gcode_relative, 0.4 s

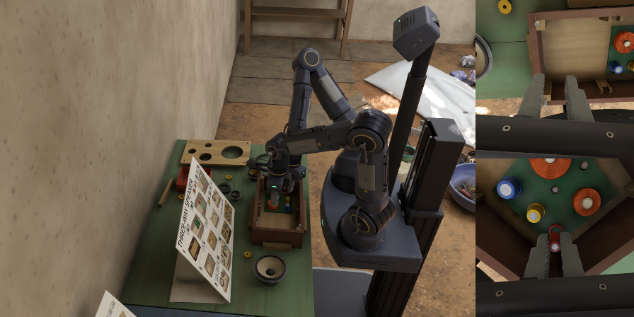R 304 -105 63, 3 3 -100, 78 -63 0, 13. L 358 109 197, 0 0 -100, -14 -99 0, 24. Base. Camera 386 1191 1209, 7 -79 -61, -100 -10 1

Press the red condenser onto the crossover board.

T1 G91 G1 X1.5 Y-0.4 Z-15.2 A0.0 B0.0 C0.0 S0.0
